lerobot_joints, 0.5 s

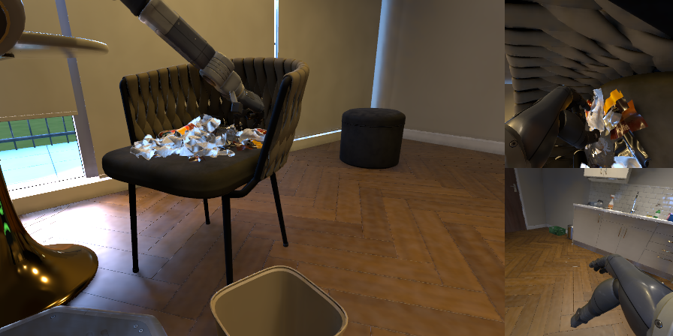R joints -82 45 65 117 -86 -76 67, 467 -191 795, 54 -12 -83, 19 -95 25, 96, tips 15 -12 123, 21 106 124, 4 106 125, -13 107 122, -28 104 102. L joints 32 73 -132 46 -159 28 -121, 674 391 514, 19 59 -78, -96 26 -3, 26, tips 15 -18 124, 15 -75 126, 6 -43 75, -10 -40 66, -21 -39 59. Torso joints 344. Camera 135 -367 678, 56 77 -31, 80 -60 -2
{"right_j1.pos": -81.9, "right_j2.pos": 45.2, "right_j3.pos": 64.8, "right_j4.pos": 116.5, "right_j5.pos": -86.2, "right_j6.pos": -76.0, "right_j7.pos": 67.0, "right_grip.pos": 100, "right_thumb_x.pos": 14.9, "right_thumb_y.pos": -12.0, "right_thumb_z.pos": 123.1, "right_index_x.pos": 21.1, "right_index_y.pos": 105.7, "right_index_z.pos": 124.2, "right_middle_x.pos": 3.9, "right_middle_y.pos": 106.3, "right_middle_z.pos": 125.3, "right_ring_x.pos": -12.5, "right_ring_y.pos": 106.7, "right_ring_z.pos": 121.6, "right_little_x.pos": -28.2, "right_little_y.pos": 104.4, "right_little_z.pos": 102.2, "left_j1.pos": 32.4, "left_j2.pos": 72.7, "left_j3.pos": -132.0, "left_j4.pos": 45.9, "left_j5.pos": -158.7, "left_j6.pos": 28.3, "left_j7.pos": -120.8, "left_grip.pos": 27, "left_thumb_x.pos": 14.6, "left_thumb_y.pos": -18.4, "left_thumb_z.pos": 124.2, "left_index_x.pos": 14.9, "left_index_y.pos": -75.1, "left_index_z.pos": 125.7, "left_middle_x.pos": 6.2, "left_middle_y.pos": -43.5, "left_middle_z.pos": 74.5, "left_ring_x.pos": -9.7, "left_ring_y.pos": -40.2, "left_ring_z.pos": 65.7, "left_little_x.pos": -21.2, "left_little_y.pos": -39.2, "left_little_z.pos": 59.5, "t1.pos": 343.8}

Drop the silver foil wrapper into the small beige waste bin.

{"right_j1.pos": -81.9, "right_j2.pos": 45.2, "right_j3.pos": 64.8, "right_j4.pos": 116.5, "right_j5.pos": -86.2, "right_j6.pos": -76.0, "right_j7.pos": 67.0, "right_grip.pos": 100, "right_thumb_x.pos": 14.9, "right_thumb_y.pos": -12.0, "right_thumb_z.pos": 123.1, "right_index_x.pos": 21.1, "right_index_y.pos": 105.6, "right_index_z.pos": 124.2, "right_middle_x.pos": 3.9, "right_middle_y.pos": 106.3, "right_middle_z.pos": 125.3, "right_ring_x.pos": -12.6, "right_ring_y.pos": 106.7, "right_ring_z.pos": 121.6, "right_little_x.pos": -28.2, "right_little_y.pos": 104.3, "right_little_z.pos": 102.2, "left_j1.pos": 29.7, "left_j2.pos": 66.2, "left_j3.pos": -131.3, "left_j4.pos": 37.6, "left_j5.pos": -164.0, "left_j6.pos": 25.4, "left_j7.pos": -116.9, "left_grip.pos": 27, "left_thumb_x.pos": 14.7, "left_thumb_y.pos": -18.2, "left_thumb_z.pos": 124.2, "left_index_x.pos": 15.0, "left_index_y.pos": -74.8, "left_index_z.pos": 125.1, "left_middle_x.pos": 6.1, "left_middle_y.pos": -43.5, "left_middle_z.pos": 74.6, "left_ring_x.pos": -9.7, "left_ring_y.pos": -40.2, "left_ring_z.pos": 65.7, "left_little_x.pos": -20.6, "left_little_y.pos": -38.8, "left_little_z.pos": 59.6, "t1.pos": 343.8}
